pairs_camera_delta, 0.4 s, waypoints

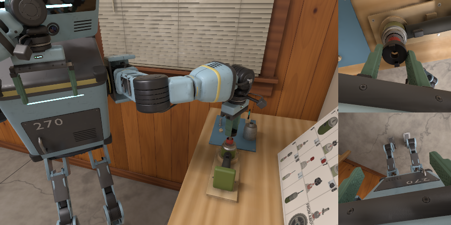R -314 -47 601, 1 88 48, -92 20 -35, 110. L 232 66 841, 1 88 48, -69 35 -63, 38. Base. Camera 615, -1 -88 -48

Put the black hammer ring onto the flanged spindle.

R: position x=+0 y=+0 z=+0 | L: position x=+0 y=+8 z=+6 rotation rx=+0.0 ry=+0.4 rz=+0.2 grip=-10 | base forward=+0 left=+0 turn_left=+0.0
